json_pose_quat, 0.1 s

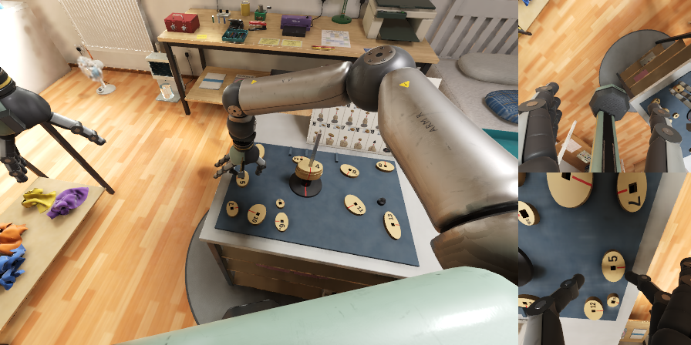R 573 -57 73, 9 -2 -100, 18 98 0, 60, tips 0 -40 145, 23 102 129, 0 38 146, -23 102 129. L 496 345 332, 1 1 -100, 40 -92 0, 126, tips 0 76 145, 23 -74 147, 0 -74 147, -23 -74 147. Base. Camera 99 -12 679, 60 -11 -79, -19 -98 0
{"right": {"position": [0.573, -0.057, 0.073], "rotation": [0.046, 0.090, 0.995, -0.006], "gripper": 0.060, "thumb": [0.000, -0.040, 0.145], "index": [0.023, 0.102, 0.129], "middle": [0.000, 0.038, 0.146], "ring": [-0.023, 0.102, 0.129]}, "left": {"position": [0.496, 0.345, 0.332], "rotation": [0.002, -0.979, -0.206, -0.005], "gripper": 0.126, "thumb": [0.000, 0.076, 0.145], "index": [0.023, -0.074, 0.147], "middle": [0.000, -0.074, 0.147], "ring": [-0.023, -0.074, 0.147]}, "base": [0.000, 0.000, 0.000]}

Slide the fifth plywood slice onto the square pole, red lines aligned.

{"right": {"position": [0.585, -0.043, 0.058], "rotation": [0.050, 0.089, 0.995, -0.005], "index": [0.023, 0.102, 0.130], "middle": [0.000, 0.038, 0.147], "ring": [-0.023, 0.102, 0.130]}}
